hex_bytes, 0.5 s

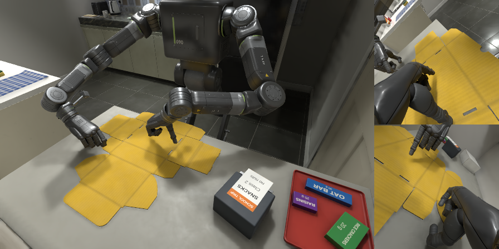R -363 516 540, 10 99 -6, 87 -12 -48, 28, tips 16 17 106, 16 76 108, 6 44 74, -10 40 66, -21 39 60. L -115 505 573, 1 100 0, 88 0 -48, 72, tips 15 12 123, 15 -106 124, 6 -44 75, -10 -40 67, -21 -39 60. Base. Camera 537, -2 62 79, 100 3 0

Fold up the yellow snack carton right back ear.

8187E47EE800800800B628008008008008008008008008008008008008008008008167F3941800800800415800800800800800800800800800800800800800800800800800800
